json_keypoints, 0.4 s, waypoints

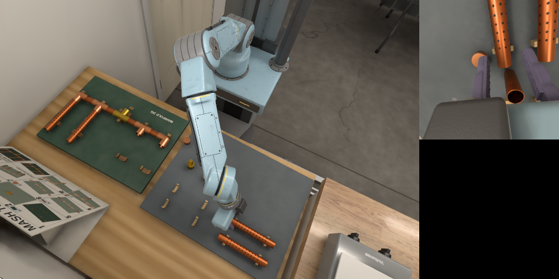R 641 290 65, 2 42 -91, 100 -3 0, 40. Base. Camera 873 254 883, -45 -17 -88, -46 89 7
{"arm": {"points": [638.8, 239.0, 173.8, 610.9, 290.4, 64.9, 670.5, 288.6, 65.1]}, "base": [0.0, 0.0, 0.000]}

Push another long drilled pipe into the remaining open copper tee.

{"arm": {"points": [643.5, 266.7, 143.4, 616.1, 318.0, 34.3, 675.7, 315.4, 34.4]}}
